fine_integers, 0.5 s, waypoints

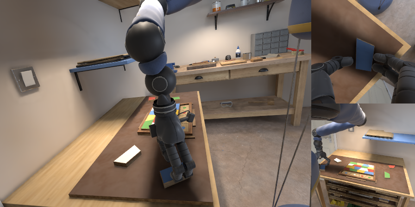R 674 24 45, 0 0 -100, -22 98 -1, 50, tips 0 -37 160, 15 36 161, -15 36 162. Base. Camera 719 419 388, -6 -94 -32, -98 11 -16
67378,2360,4520,-3492,31205,-77,5028,0,-3714,15987,1517,3551,16145,-1517,3577,16183,0,0,0

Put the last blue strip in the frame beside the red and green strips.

67025,2669,3069,-3342,31142,-77,5003,0,-3702,15938,1517,3568,16133,-1517,3576,16164,2,-4,-7
